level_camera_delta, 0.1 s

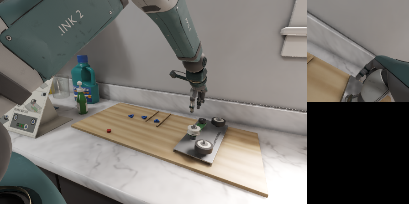R 193 260 668, -5 100 2, 66 2 75, 27, tips 15 18 124, 15 75 125, 6 43 74. Base. Camera 362, 1 34 94, 100 -3 0

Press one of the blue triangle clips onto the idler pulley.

R497494503499493495499t500501500i500500500m500500500 B500500500
